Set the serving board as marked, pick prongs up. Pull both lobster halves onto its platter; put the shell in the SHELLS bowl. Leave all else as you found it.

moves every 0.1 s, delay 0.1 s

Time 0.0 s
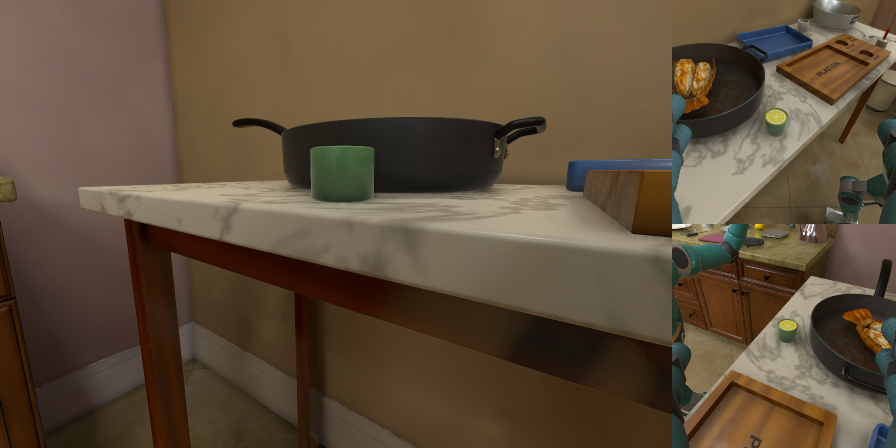C510 R576445294406527521519490598126t500425646i512574647m488574647e636452211 L448443308593535508510496401126t500575645i512426647m488426647e371488274 E509510

hold
R500497500 L500498500
R500491499e499487497 L500491499e499491497
R499484498501500500500e498476495 L500483498501500500500e498482495
R499477498e497468495 L500477498e498475494
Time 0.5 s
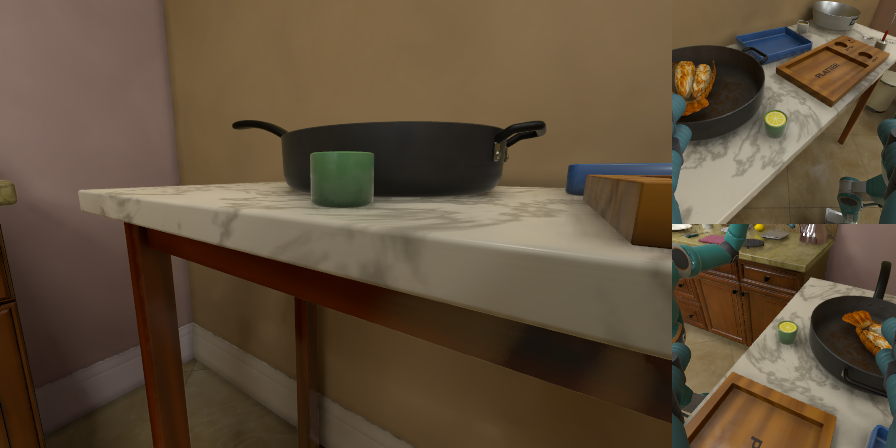C510 R576445293406527522519489598126t500425646i512574647m488574647e635451209 L448442307593535509510497401126t500575645i512426647m488426647e371488273 E509510

R500473499e497468497 L500473499e498471495
R500469499501500500500e497468498 L499469499501500500500e498468496
R500475499e498472498 L500475499e499474496
R500479499e498474497 L500478498e500478495
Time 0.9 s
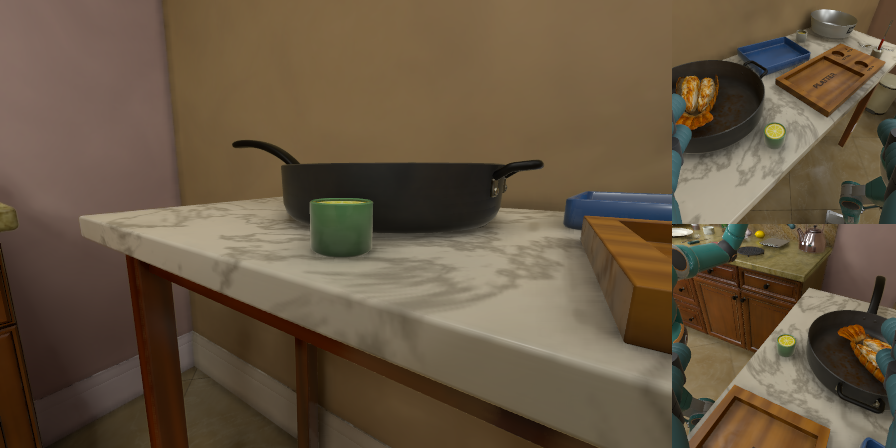C510 R575443291406527522519488597126t500425646i512574647m488574647e634448207 L448441305593535509510498401126t500575645i512426647m488426647e370485270 E509510

R500479499e499474497 L500480499e500478494
R500477499e498473497 L500477499e500476494
R500478499e498473497 L500479499501500500500e501477494
R500479500500500500500e498475498 L500479499e501477493
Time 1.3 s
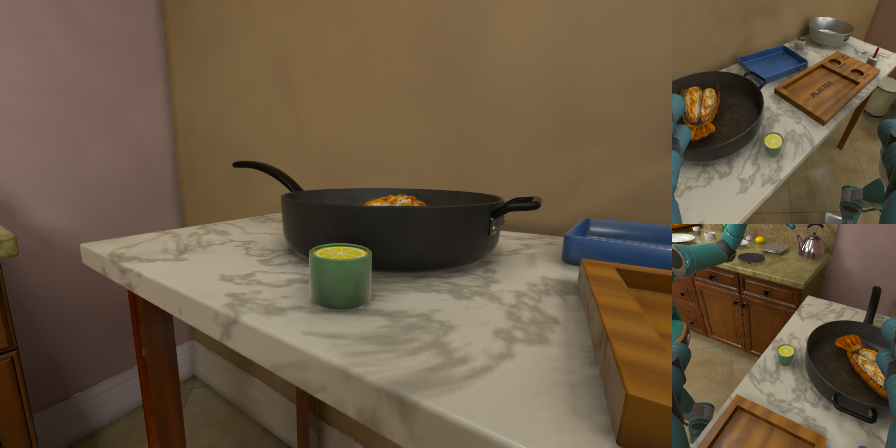C510 R575444289406527522519488597126t500425646i512574647m488574647e633448204 L448443303593535509510499401126t500575645i512426647m488426647e370487266 E509510

R500482500e499478499 L500481500e501478493
R500484501e499482500 L500483501499500500500e502479493
R501488503e500486502 L501488503e503482492
R501495505498500500500e500491504 L501495505498500500500e504487492
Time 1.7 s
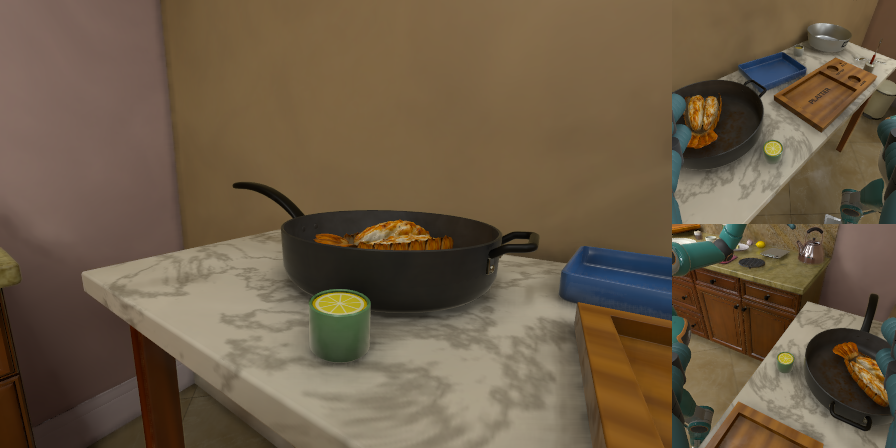C510 R575448288406527522519488597126t500425646i512574647m488574647e632451203 L447447302593534509510498401126t500575645i512426647m488426647e371489262 E509510

R501504506e501500506 L501503506
Re501504505 L501505504498500501500
hold
hold
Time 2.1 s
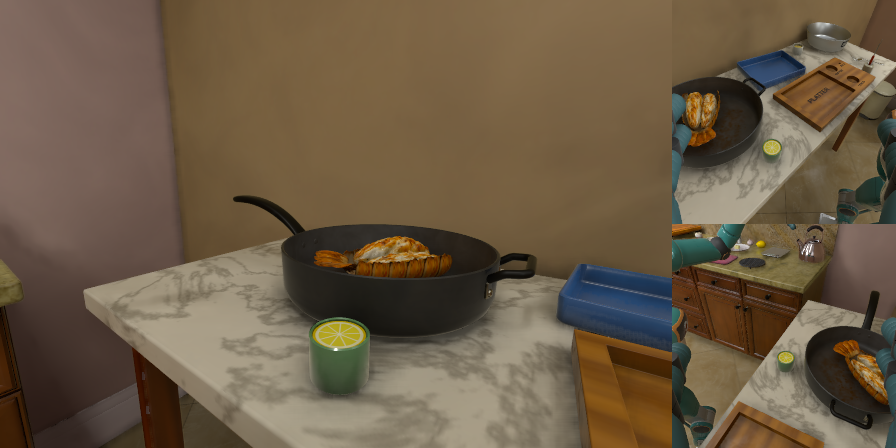C510 R575454290406527521519490598126t500425646i512574647m488574647e632456205 L448452304593535508510495401126t500575645i512426647m488426647e372492260 E509510

hold
E497500
E481504
E451509
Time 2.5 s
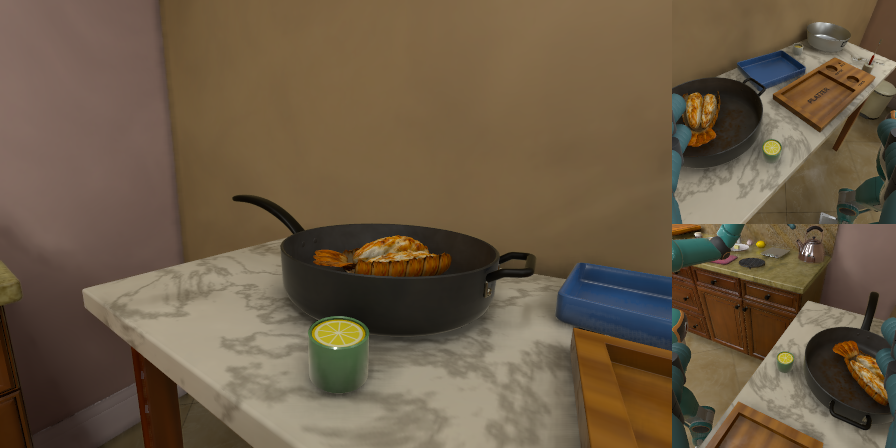C510 R574454291406527519517490598126t500425646i512574647m488574647e633455207 L446452303593535510512496401126t500575645i512426647m488426647e371492258 E508510

E416515
E386520
E367524
E363525
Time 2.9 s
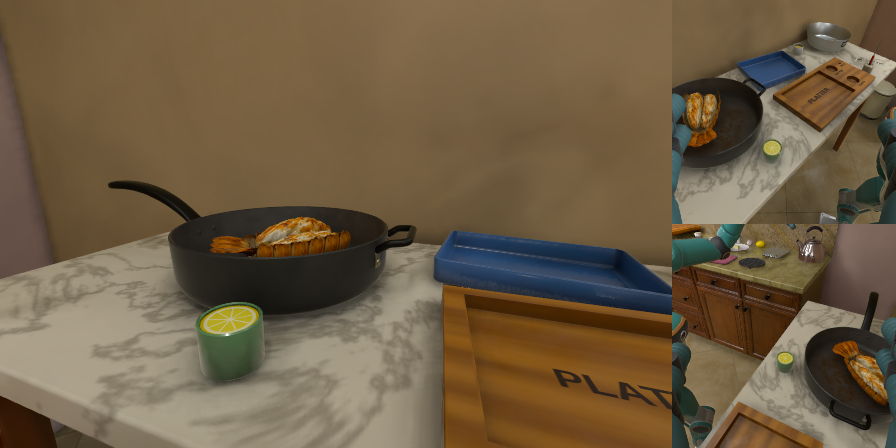C514 R541452315406527480476490597126t500425646i512574647m488574647e628454263 L419450275581535546551496414126t500575645i512426647m488426647e368490203 E484515

E374523
E399518
E435512
hold
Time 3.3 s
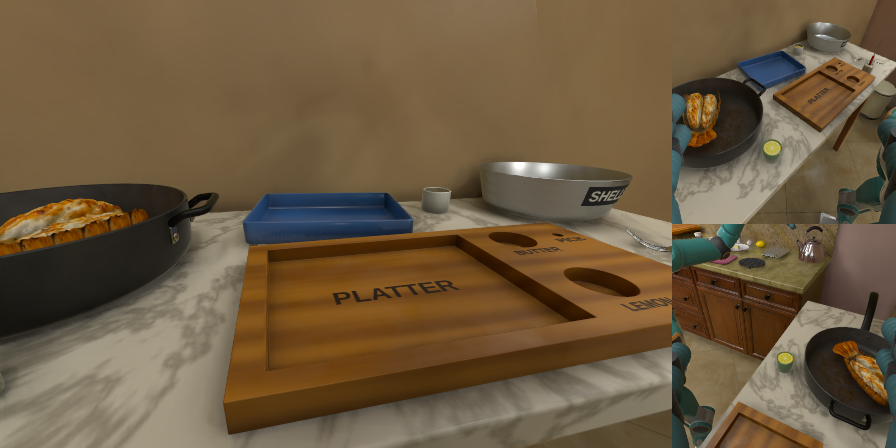C519 R495449324425527439435490575126t500425646i512574647m488574647e597451317 L405447233551535578584496447126t500575645i512426647m488426647e392488146 E457520

hold
hold
hold
hold
hold
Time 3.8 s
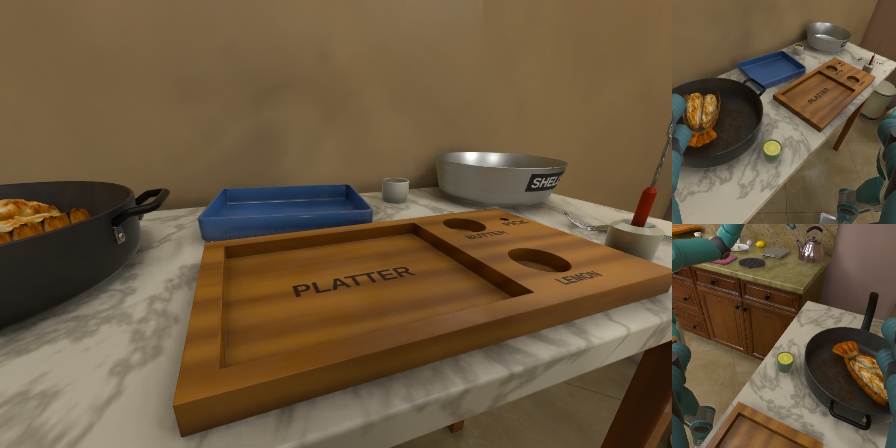C520 R490449324428527436431490572126t500425646i512574647m488574647e593451322 L405447228548535581587496451126t500575645i512426647m488426647e396487141 E454520

hold
B500501495
B500502486
B501504474
B501505461
B502507450
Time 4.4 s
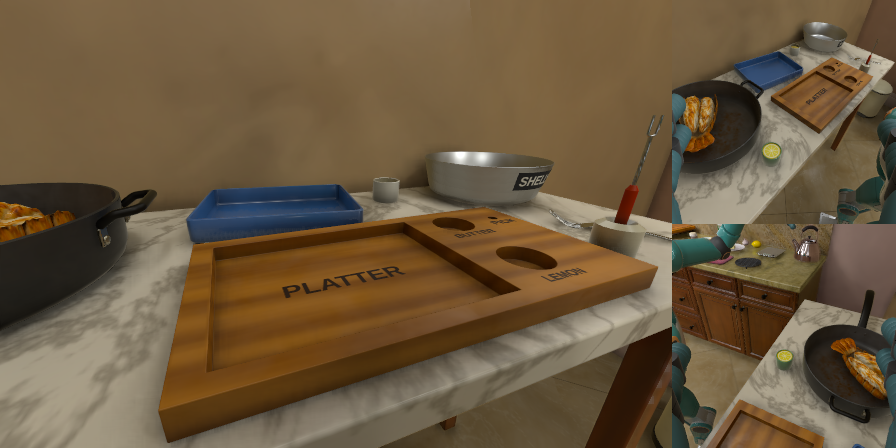C520 R490449324428527436431490572126t500425646i512574647m488574647e594451320 L405447228547535581587496451126t500575645i512426647m488426647e395487143 E454520

B502508441
B502509434
B502510428
B503511423
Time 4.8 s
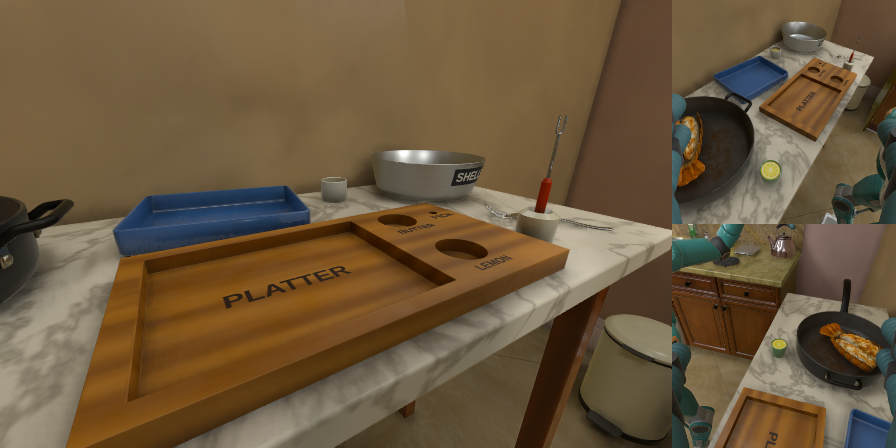C520 R490449324428527436432490572126t500425646i512574647m488574647e595451319 L405447228548535581587496450126t500575645i512426647m488426647e394487144 E454520

B503511422
B503511422
B502511424
B502510428
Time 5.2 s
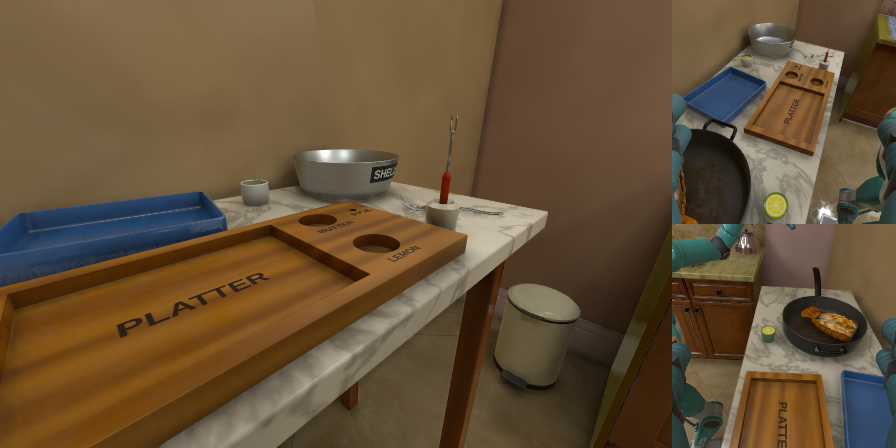C520 R490449324428527436432490572126t500425646i512574647m488574647e595451319 L405447228548535580587496450126t500575645i512426647m488426647e394487144 E454520

B502509433
B502508441
B502507449
B501505460
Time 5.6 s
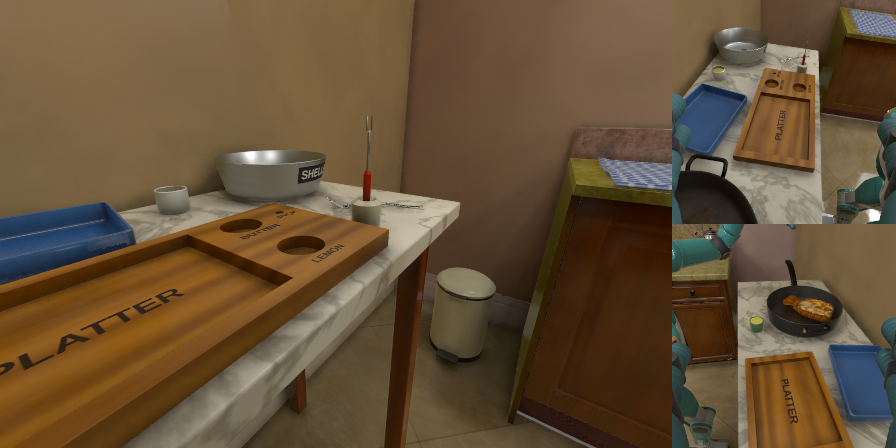C520 R490449324428527436432490572126t500425646i512574647m488574647e594451320 L405447228548535580587496450126t500575645i512426647m488426647e395487143 E454520

B501504471
B500502484
hold
hold
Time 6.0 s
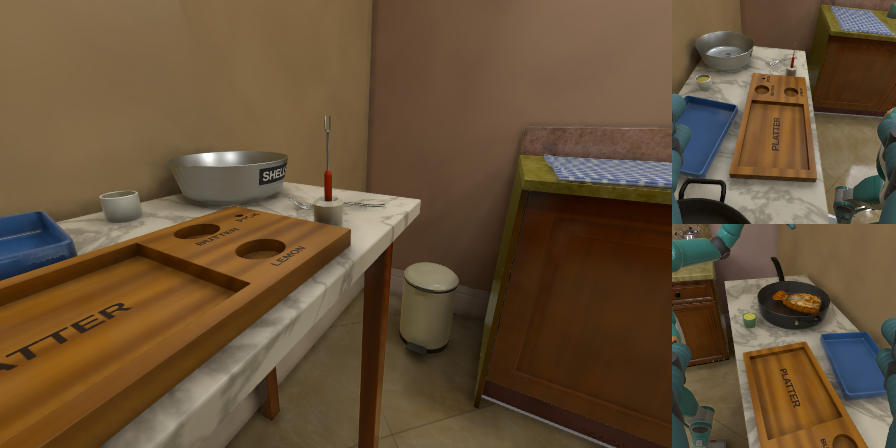C520 R490449324428527436432490572126t500425646i512574647m488574647e593451322 L405447228548535581587496450126t500575645i512426647m488426647e396487141 E454520

hold
hold
R497502500500501499500t500502500i500498500m500498500 L498503502499499500500t500497500i500503500m500503500
R493506500500503499500t500511500i500489500m500489500 L497506505499497501500t500489500i500511500m500511500
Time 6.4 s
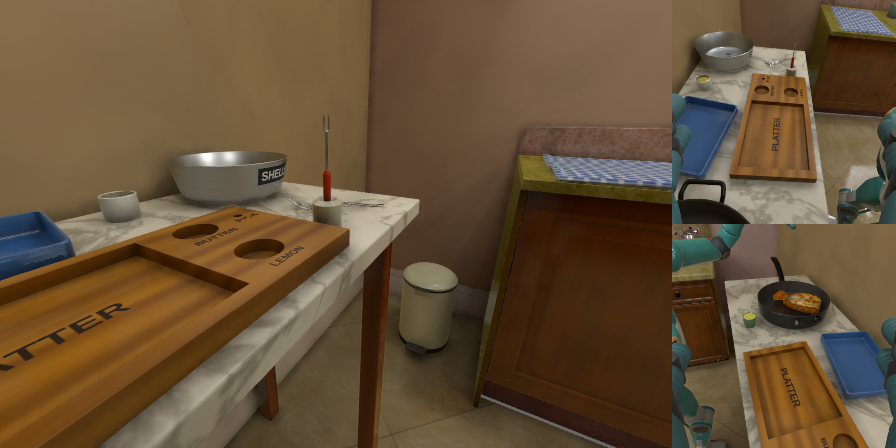C520 R490449324428527436432490572126t500425646i512574647m488574647e592451322 L405447228547535581587496451126t500575645i512426647m488426647e396487141 E454520

R487511501501507498500t500512500i500488500m500488500 L495512511498493501500t500488500i500512500m500512500
R481515501501510496500t500510499i500489499m500489499 L493517515496490501500t500490500i500511500m500511500
R475519501502513494500t500507499i500490499m500490499 L491522520494487502500t500492500i500511500m500511500
R471523501502515493500t500506500i500489500m500489500 L489526524494485503500t500494500i500511500m500511500
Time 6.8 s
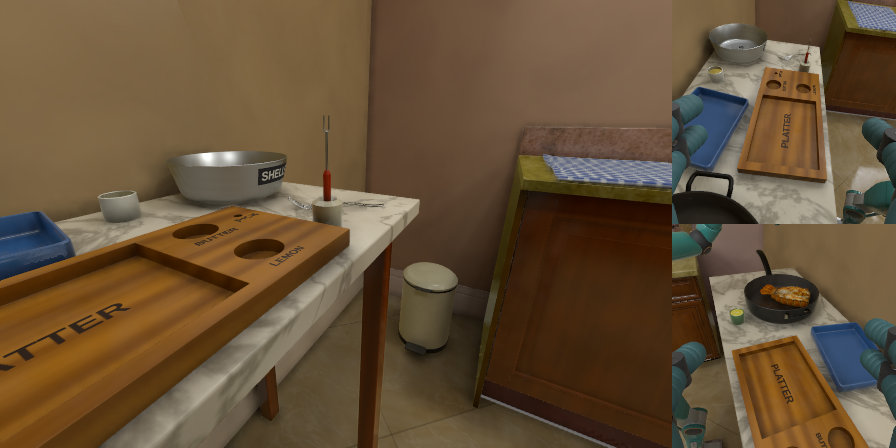C520 R484454325423531445440492579104t500438646i512560647m488560647e592451322 L402453234537540584592495461105t500562646i512440647m488440647e397487139 E454520

R469525501502517493500t500506500i500488500m500488500 L488528525494484503500t500494500i500511500m500511500
R469526501502517493500t500506500i500488500m500488500 L488528525493483503500t500494500i500511500m500511500
R469525501502517493500t500508500i500489500m500489500 L488528525493483503500t500493500i500511500m500511500
R470524502502517493500t500508500i500495500m500495500 L488527525494483503500t500492500i500504500m500504500
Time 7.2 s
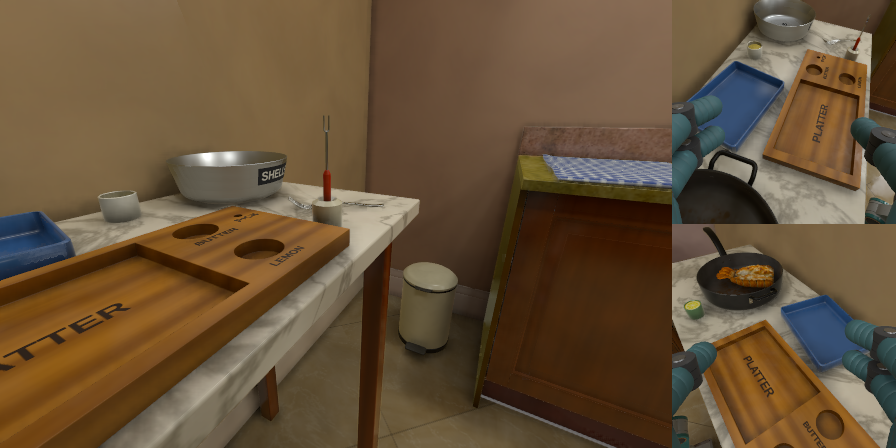C520 R470465326416541465459495591083t500446646i512546646m488546646e589452324 L396465245515550585599497485084t500554646i512454647m488454647e397484138 E454520

R470523501503517493500t500509500i500496500m500496500 L489527526494483503500t500492500i500504500m500504500
R470523501503517493500t500509500i500498500m500498500 L489527525493484503500t500491500
R470523501502517493500t500505500i500492499m500492499 L489527525493484502500t500499500i500504500m500504500
R470524502502518493500t500499500i500499500m500499500 L488527526493483502500t500488498i500514498m500514498
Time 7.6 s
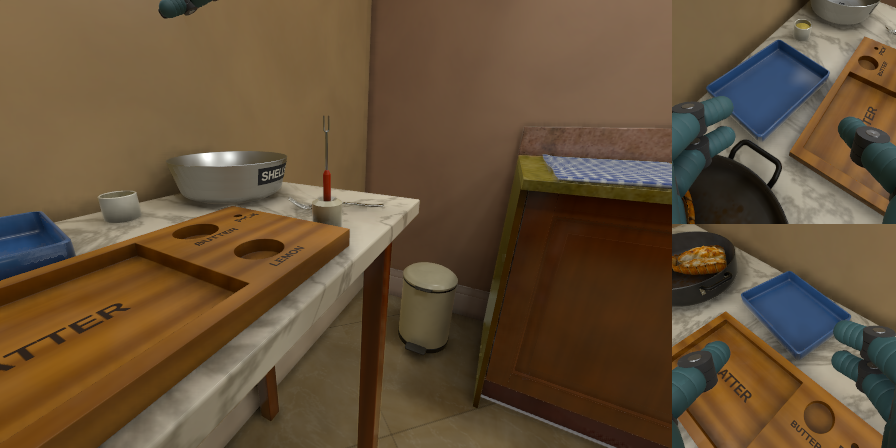C520 R457476327415551487482495598067t500456646i512541647m488541647e579450327 L390478255492558581600501509069t500544646i512458647m488458647e394481144 E454520

R469524502502518493500t500505500i500497500m500497500e464490507 L488527526493483503500t500497500i500501500m500501500
R469523502502518494500t500502500i500503501m500503501e459491506 L488527526493483504500t500487498i500507499m500507499
R469523503502517494500 L488527526494483503500t500503500i500494500m500494500
R469523503502517493500 L488528527494483503500i500495500m500495500
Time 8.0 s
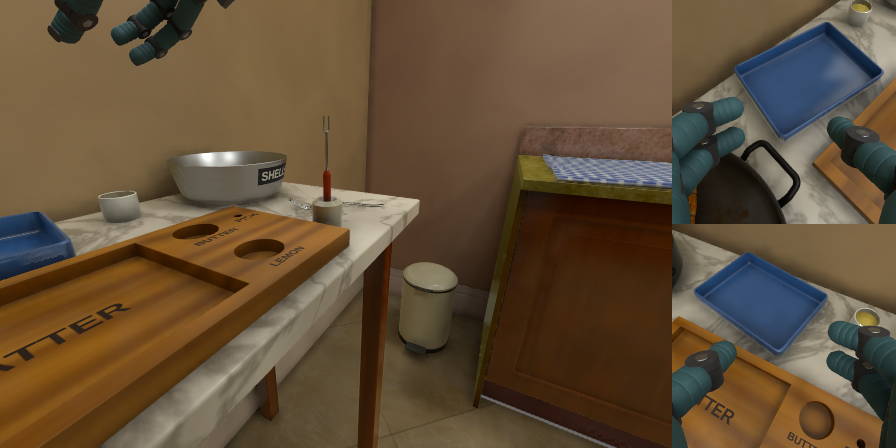C520 R444486328420559509506493600063t500459646i512539647m488539647e563447330 L385489266471565570594507533053t500536645i512465646m488465646e391483160 E454520

R468524502503518493500i500501500m500501500 L488528527493483503500
R468524502503518494500 L488527526493484503500
R467524502502518494500 L489525523494486503500
R468523502502517494500 L492521519496489503500
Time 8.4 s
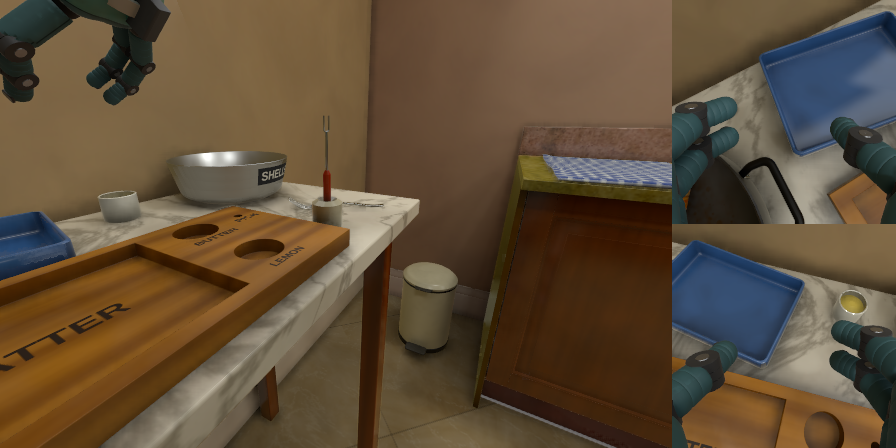C520 R431497329431566530530488595064t500459646i512540647m488540647e539450330 L379501277453570554583514553064t500541645i512460646m488460646e392487179 E454520

R472521501502514494500 L494514514497492502500
R477518501502511495500 L496508508498495501500
R484512501501508497500 L498503503
R490508500501505498500
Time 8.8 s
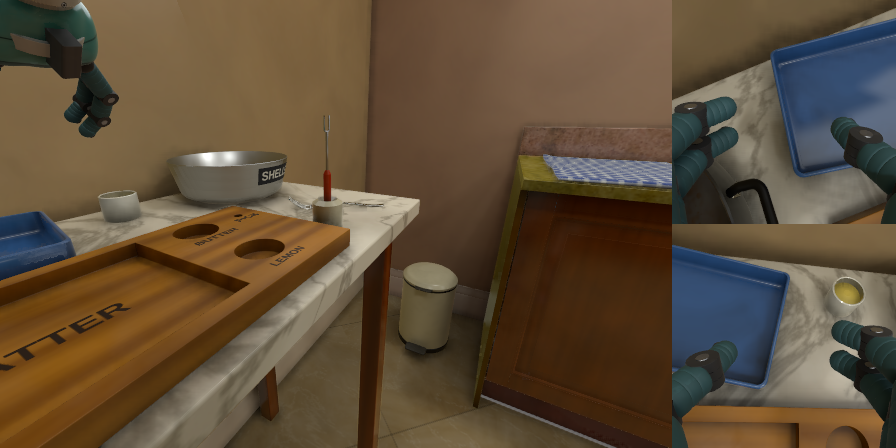C520 R420505330444570544546483587064t500459646i512540647m488540647e522453325 L376507282446571546577519561065t500542645i512460646m488460646e394488186 E454520

R496503500
R499501499500501500500 L500500500
hold
R500500500
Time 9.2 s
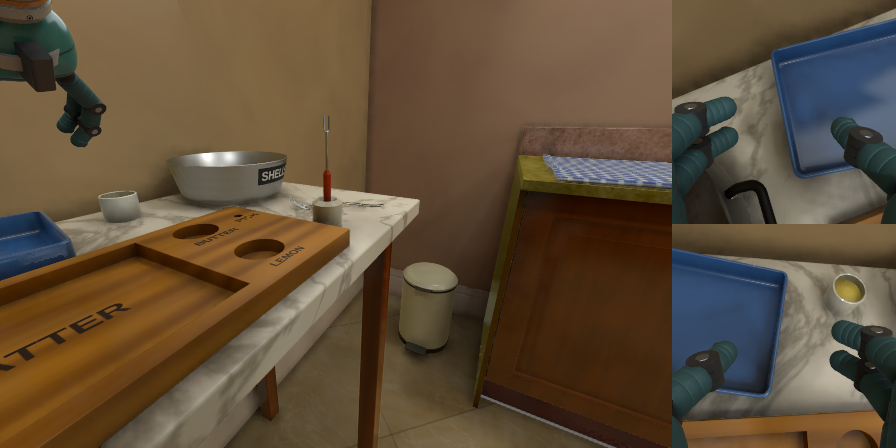C520 R418507330446571546549482585064t500459646i512540647m488540647e520453324 L376507282446571546577519561065t500542645i512460646m488460646e394489186 E454520

Rt500504500i500496500m500496500 L500501500t500496500i500504500m500504500
R499504501499500499500t500512500i500488500m500488500 L497503502t500488500i500512500m500512500
R497509503498499498500t500512500i500488500m500488500 L493506506t500488500i500512500m500512500
R494517504497499496500t500512500i500487500m500487500 L485511511501499500500t500488500i500512500m500512500
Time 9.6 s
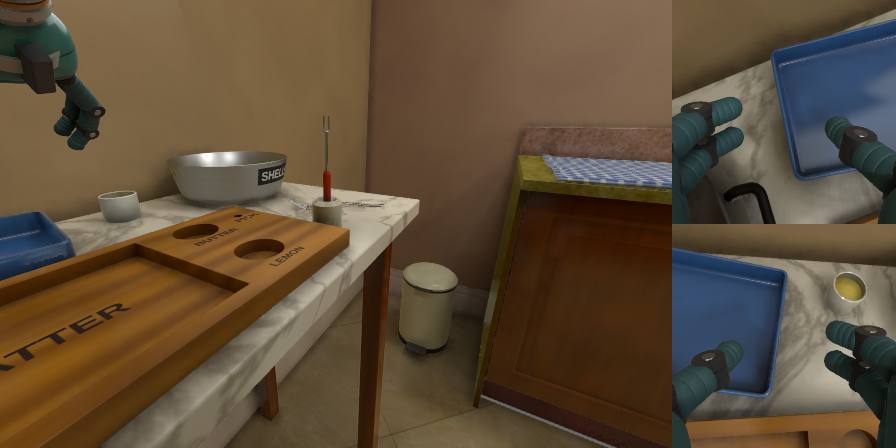C520 R417509331447572545548482586047t500468646i512532647m488532647e519454324 L375508283446571546577519561047t500533645i512468646m488468646e394489186 E454520

R492525506496499494500t500505499i500496499m500496499e488509496 L479515516501499501500t500496500i500503500m500503500
R491531507495499493500t500516496i500488497m500488497e486513495 L474519519501499502500t500486496i500511497m500511497
R491533508494499494500t500504499i500496499m500496499e486516495 L471520521502499502500t500498500i500502500m500502500
R492531506496499496500t500514496i500488497m500488497 L471522522502499502500t500486496i500511498m500511498
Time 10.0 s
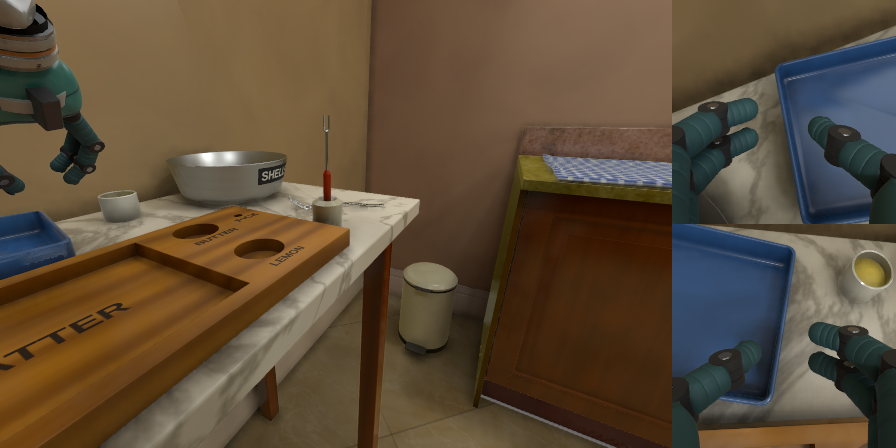C520 R414521334453580539546484588023t500480644i512521645m488521645e514459322 L364516291444569546575519563027t500521644i512478645m488478645e396492191 E454520

R494529505497499497500t500496502i500502501m500502501 L472524521t500503502i500499502m500499502
R495524503t500495502 L477524517501499501500t500493499i500505499m500505499
R496521503 L483524512t500506502i500496501m500496501e506506511
R497517502 L490525507501500501500e505507506
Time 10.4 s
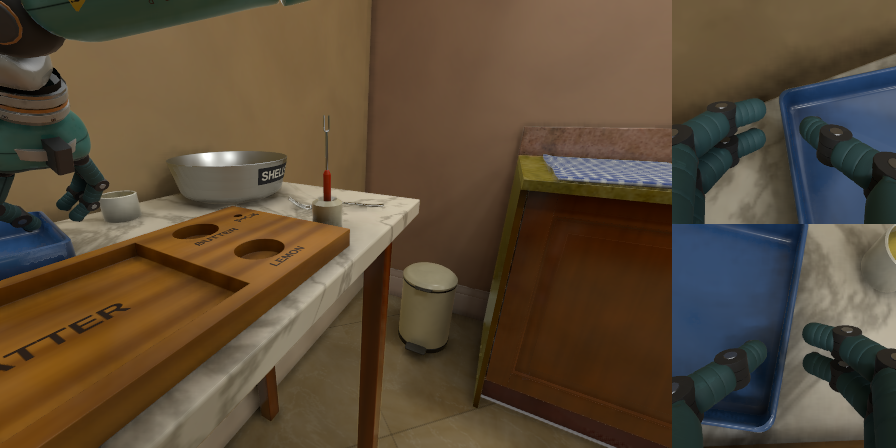C520 R412532335455582536545486588027t500477645i512522646m488522646e510466321 L354526298443568546574519564021t500518644i512480646m488480646e399495198 E454520

R499512501 L495522504e504508503
R500505500 L497518503
R500502500 L499514502
L500506501
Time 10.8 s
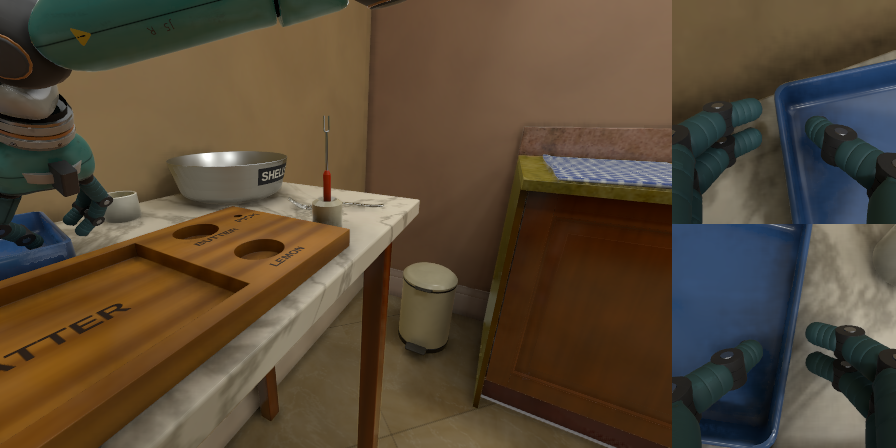C520 R411535336455582536545485588029t500476645i512523646m488523646e509468321 L352534300442567547574519564029t500523645i512477646m488477646e401498199 E454520

hold
hold
Rt500504500i500497500m500497500 Lt500497500i500503500m500503500
Rt500505500i500496500m500496500 Lt500496500i500504500m500504500
Li500504500m500504500
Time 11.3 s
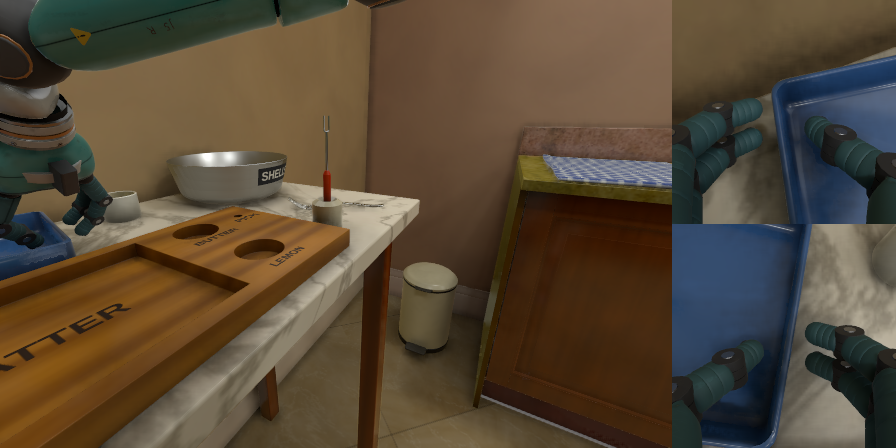C520 R411535336455582536545486588024t500479645i512521646m488521646e509468321 L352534300442567547574519564025t500521645i512479646m488479646e401499199 E454520

Rt500505500i500496500m500496500 Lt500496500i500504500m500504500
Rt500505500i500496500m500496500 Lt500496500i500504500m500504500
Rt500505500i500496500m500496500 Lt500496500i500504500m500504500
Rt500505500i500496500m500496500 Lt500496500i500504500m500504500
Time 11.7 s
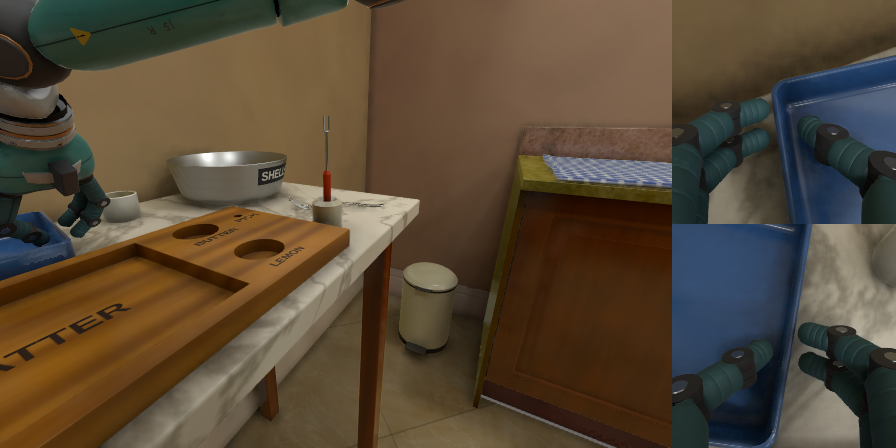C520 R411535336455582536545486588014t500485645i512516646m488516646e509468321 L352534300442567547574519564016t500517645i512483646m488483646e401499199 E454520

Rt500505500i500496500m500496500 Lt500496500i500504500m500504500
Rt500505500i500496500m500496500 Lt500496500i500504500m500504500
Rt500505500i500501500m500496500 Lt500496500i500504500m500504500
Rt500505500i500501500m500496500 L500501500t500496500i500499500m500504500
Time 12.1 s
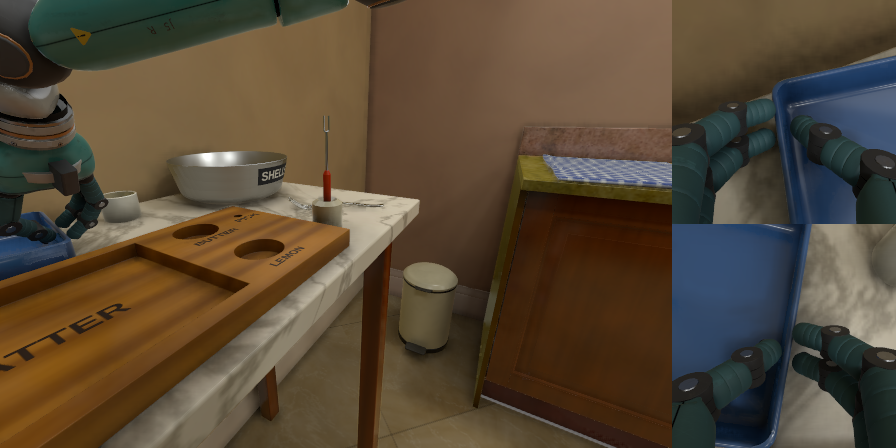C520 R411535336455582536545486588005t500491645i512514647m488512646e509468321 L352534300442567547574519564008t500512645i512487647m488488646e401499199 E454520

Rt500499500m500496500 Lt500496500i500499500m500504500
Rt500499500m500496500 Lt500496500m500504500
Rt500504498i500497499m500498499 Lt500496500m500505500
Rt500513495i500491497m500493497 Lt500498499i500503499m500502499
Rt500519491i500486495m500488494 Lt500491495i500510496m500508496
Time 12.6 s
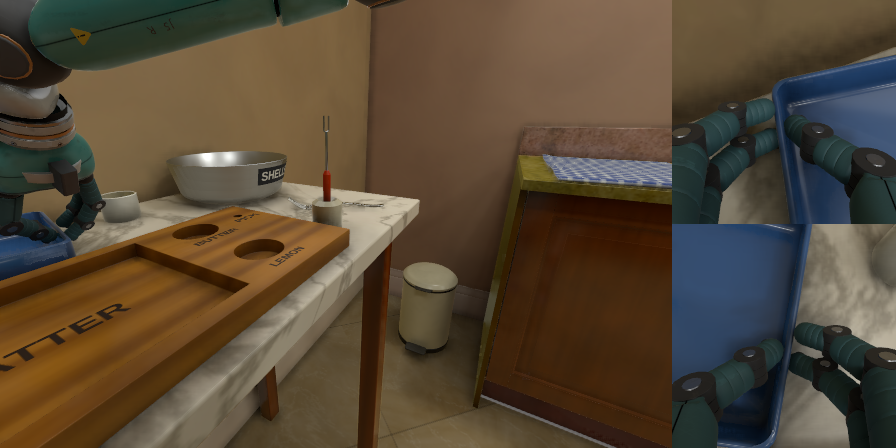C520 R411535336455582536545486588002t500492645i512514646m488509646e509468321 L352534300442567547574519564003t500508646i512486647m488491647e401499199 E454520

Ri500487495m500487494 Lt500483491i500515494m500514493
Rt500514493i500489496m500488495 Lt500481489i500515493m500515492
Rt500513493m500489495 Lt500487493i500510496m500510495
Lt500488494i500509497
Lm500509496
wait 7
L500499500
R501497500 L500496500
R502492499 L501492500
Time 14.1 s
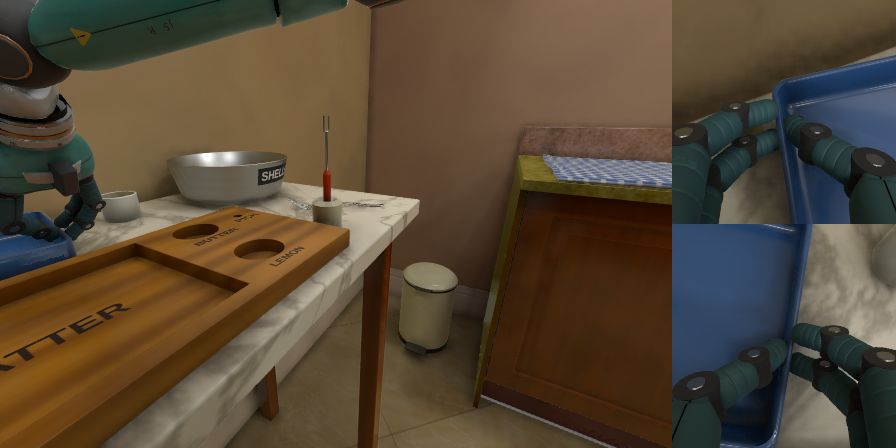C520 R411535336455582536545485588000t500494645i512513646m488509646e509468321 L352534299442567547574519564000t500507645i512488646m488493646e401499199 E454520

R503483499t500514493i500489496m500488495 L503483499t500486493m500511495
R506475497t500516491i500488495m500487494 L506474497t500484491i500510496m500512494
R515472494500499499500t500518490i500486494m500485493 L516472492500499500500t500482490i500512495m500514493
R524476491500498499500t500519489i500486494 L526476488t500482489i500513495
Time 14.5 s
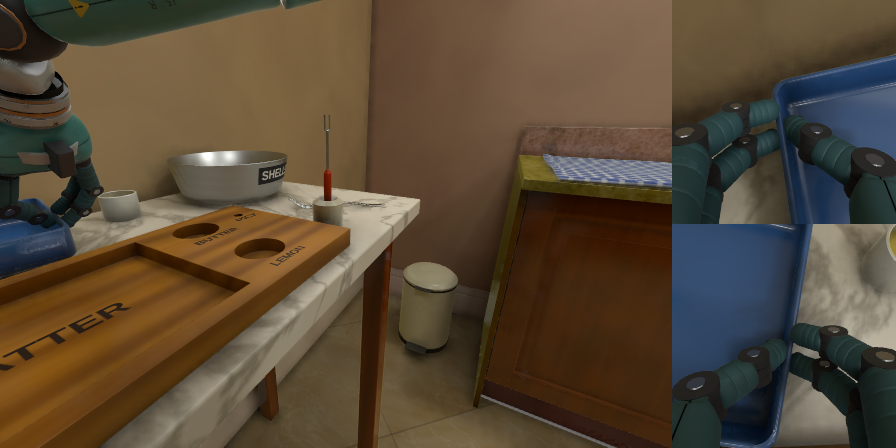C520 R413528335455582536545485588000t500494645i512512646m488508646e513462322 L354527299442567547574519564000t500507645i512489646m488493646e399496197 E454520

R533485490500497500500t500520489 L535485483500498500500t500481490m500515493e494499486
R539495488499497500500 L542494480500497500500e496503486
R541500487499496499500 L545500478500496500500e498507489
R541499486500496500500 L545499478500496499500e500508493
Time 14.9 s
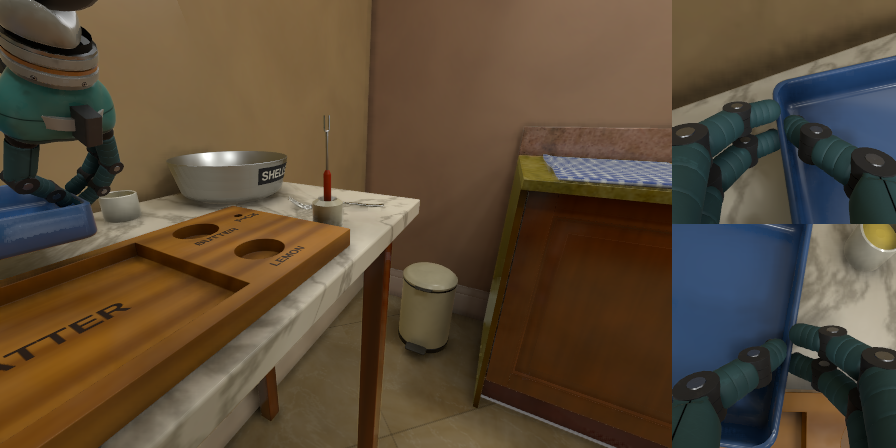C520 R428522330454582534541486590000t500494645i512512645m488508646e527457328 L370522291440567545572519567000t500507645i512490645m488493646e397497192 E454520

R542501486500497500500 L545500478500496499500e502508496
R542500487500497499500 L545499478500496500500e503508500
R542500487500496499500 L546500478499496500500e504508503
R541502487499496499500 L545501478499496499500e505510507
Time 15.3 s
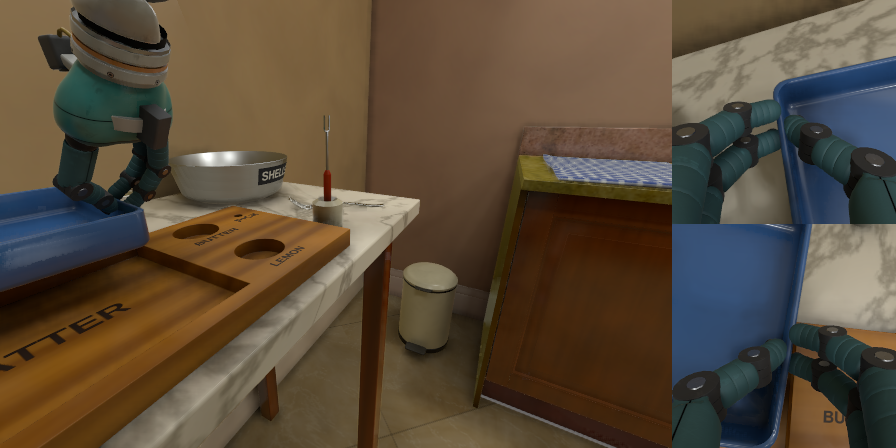C520 R445522324452581532536485592000t500494645i512512645m488508646e542455332 L389522282438566542568519571000t500507645i512490645m488493646e398501191 E454520

R540501487499497499500 L544500479500496499500e507510509
R538502488500497499500 L541502480500496500500e508510511
R533503490 L534502484e508509510
R526505492 L526504488e507508508
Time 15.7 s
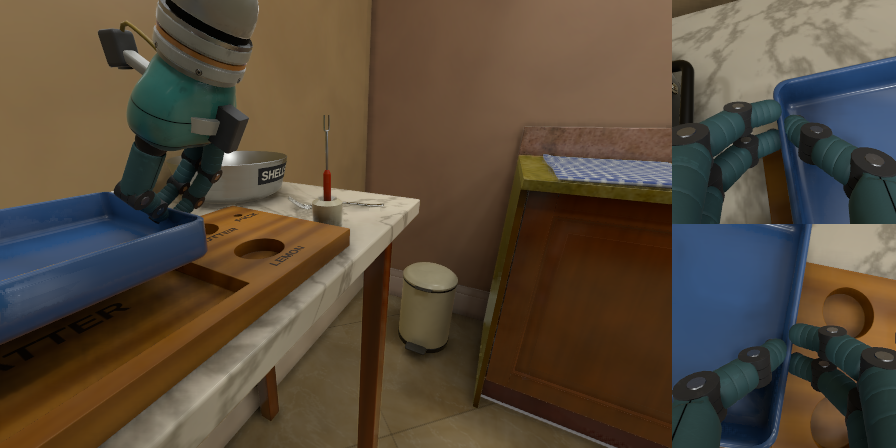C520 R461523318450582529531485594000t500494645i512512645m488508646e555454332 L408522274436566539565519574000t500507645i512490645m488493646e402505195 E454520

R518504495 L517504491499499499500t500480488i500510496e504505505
R511503497 L509504494e502502503
L504502497
R502500501
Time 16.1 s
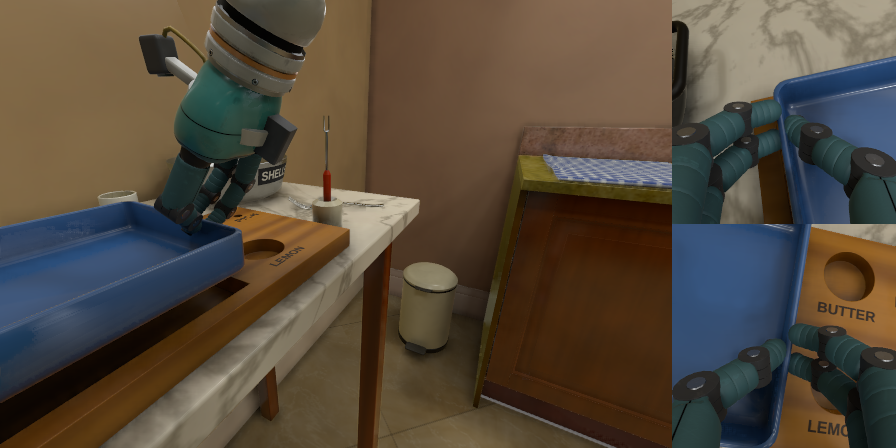C520 R467525315450582529531485594000t500494645i512511645m488508646e558454332 L414524271436567538564519574000t500508645i512490645m488494646e403506197 E454520

hold
hold
R498502501500499501500 L496501498500499501500
R495505500501499502500 L494503497501499502500
R495508500502500502500 L495505496502499503500
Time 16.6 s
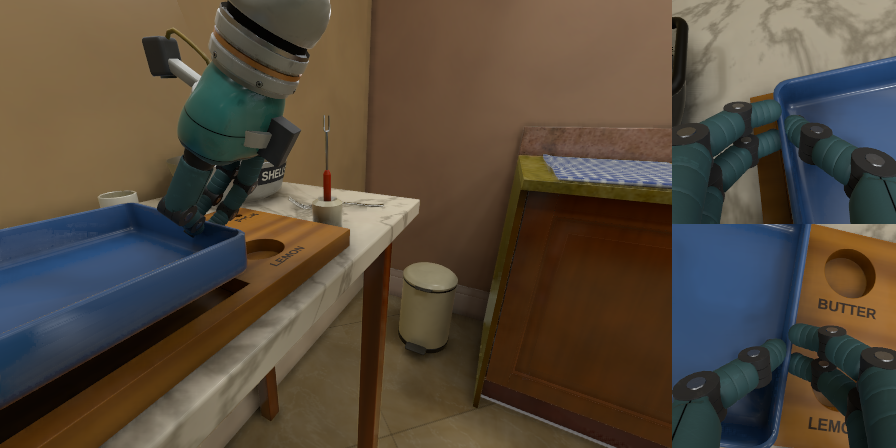C520 R467525315449581529530486594000t500494645i512511645m488508646e558455332 L414524271435566538564519575000t500508645i512490645m488494646e403506196 E454520

R497509500502500502500 L497507496502499503500
R500508500 L499507497
R503507499 L501507497
R502506500499500498500 L501508498499500498500
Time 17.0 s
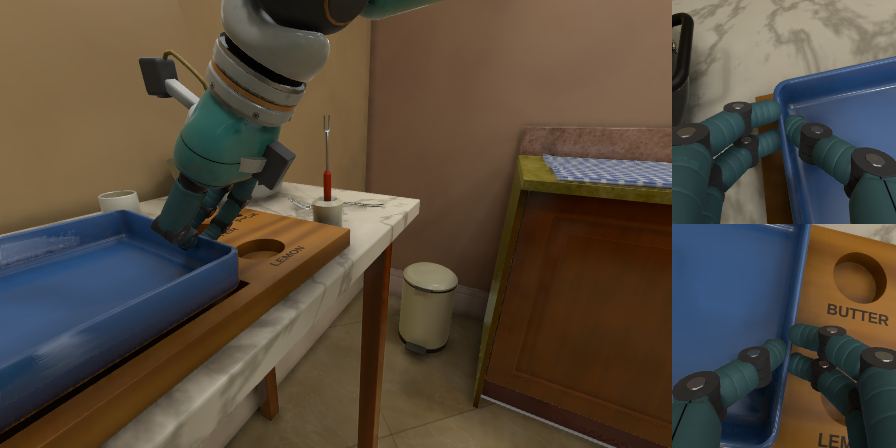C520 R466529314447579530530485594000t500494645i512511645m488508646e557458333 L413527270433563539562520576000t500507645i512490645m488494646e403508195 E454520

R500507502498500497500 L499510499498500497500
R499508503499500497500 L497510500498500497500
R500508502499500497500 L498509500498500498500
L499505500
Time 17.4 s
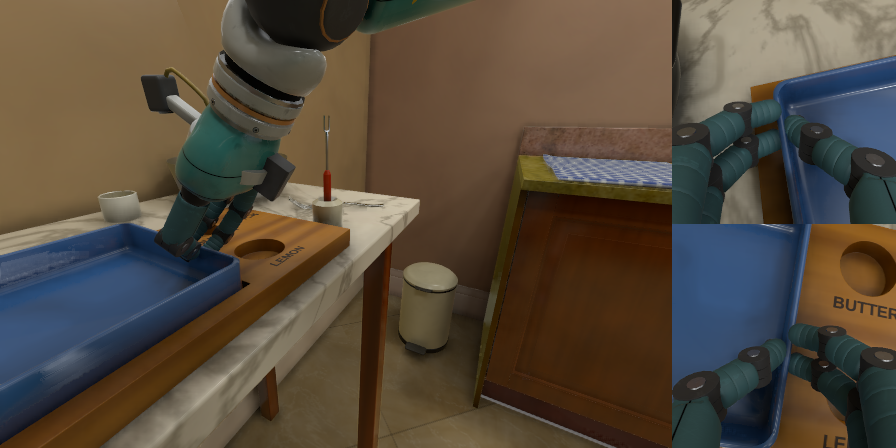C520 R466532314449581528529485594000t500494645i512511645m488508646e555459333 L413531270435566538563519575000t500507645i512490645m488494646e403510193 E454520

hold
hold
R500502501t500516492i500491497m500489495 L499501499t500484492i500507498m500511495
Rt500506497i500497499m500496498 Lt500495497i500503499m500504498
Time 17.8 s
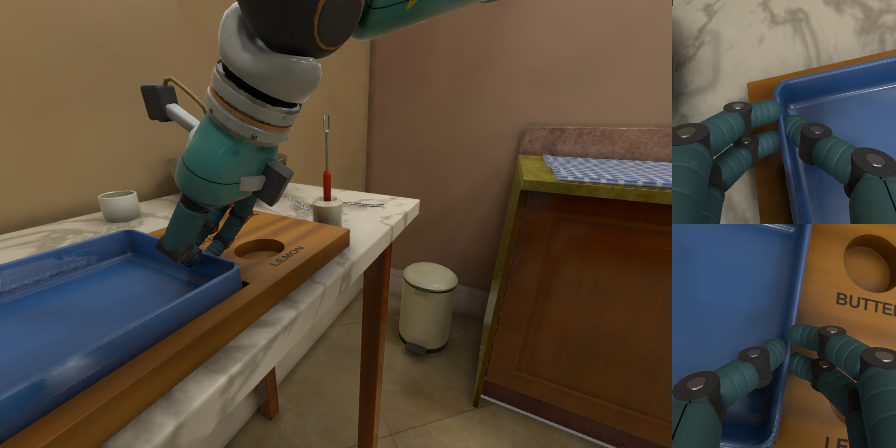C520 R465533314450582528529486594000t500494645i512511645m488508646e555459333 L413532270436567537563519575000t500507645i512490646m488493646e404510193 E454520

Rt500499500i500501500m500501500 Lt500501500i500499500m500499500
Rt500498500i500502500m500502500 L499500500t500502500i500498500m500498500
Rt500497500i500503500m500503500 Lt500502500i500496500m500496500
Rt500497500i500504500m500504500 Lt500503499i500495500m500495500
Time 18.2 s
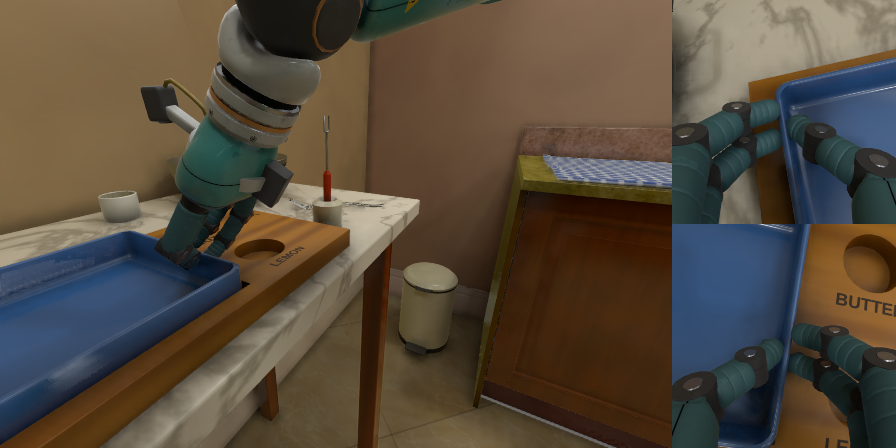C520 R466533314450582528530485594004t500490646i512514646m488510646e555459333 L413532270435567537563520575004t500511646i512488646m488491646e404510193 E454520

Rt500486499i500511500m500510500 Lt500512499i500490500m500488500
R500500500t500486499i500508500m500510500 Lt500511500i500493501
Rt500491500i500504501 Lt500507501
Lm500496501
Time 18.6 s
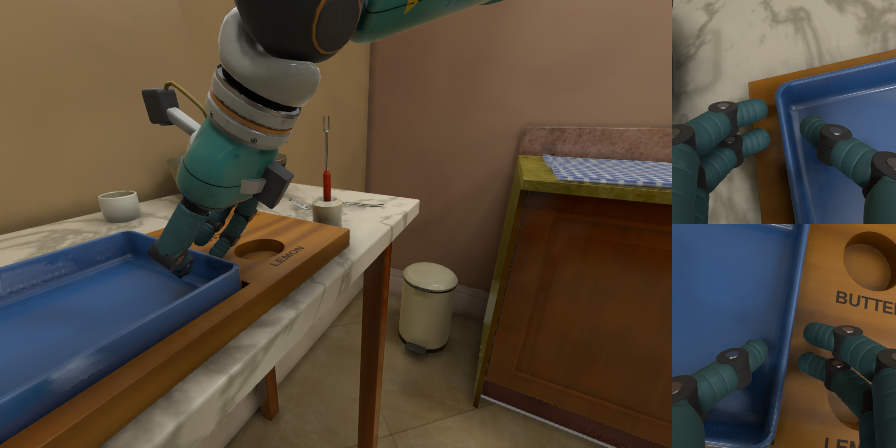C520 R466533314450582528529486594026t500478645i512522646m488519646e555459333 L413532270436567537563520575024t500521645i512480646m488481646e403510193 E454520

hold
Ri500499500
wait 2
R500495500t500492500i500508500m500509500 L500495500e498495502
R499488501t500483500i500517500m500517500 L499489500e497492503
R497478503500501501500t500477500i500524500m500524500 L498479499e496489503
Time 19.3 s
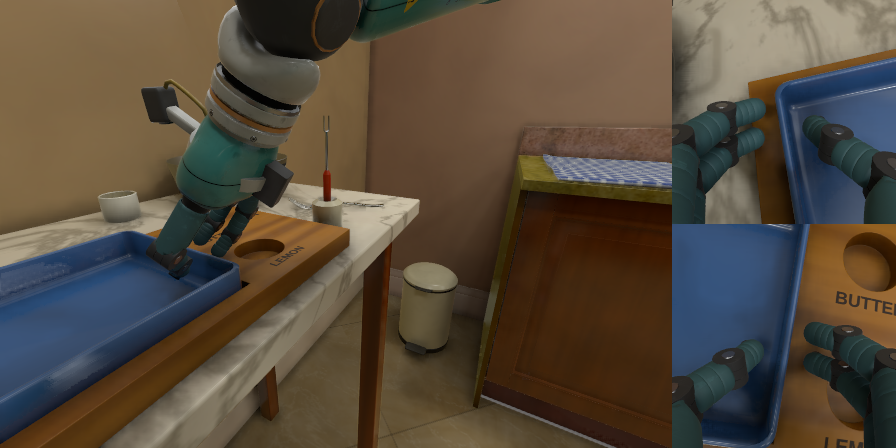C520 R466532315450582528529486594034t500473646i512525647m488525646e556458333 L413531270436567537563520575025t500522646i512479647m488479647e403509194 E454520

R492472507500503502500t500481500i500520500m500520500 L496471496501500499500e494486501
R481477518501506504500 L491463491503502498500e489482491
R469486529501508506500 L485460485504504498500e485481478
R462493535501509507500 L479459480505506497500e483481466
